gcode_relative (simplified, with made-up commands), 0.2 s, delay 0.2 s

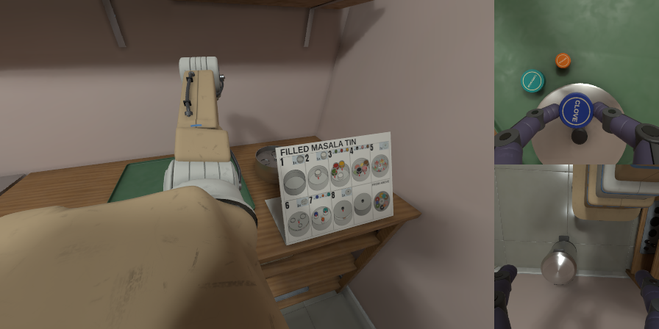R 274 -212 125, 0 0 -100, 0 100 0, 126, tips 0 -74 146, 0 74 147. L 9 742 125, -15 -23 -96, -85 52 1, 32, tips 0 24 146, 0 -24 146. Base. Head 75 35. Camera 45 88 500, 22 78 -58, 96 -27 0

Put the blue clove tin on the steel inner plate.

T2 G91 G1 X47.1 Y-4.3 Z0.5 A0.2 B0.1 C-4.3 S17.0
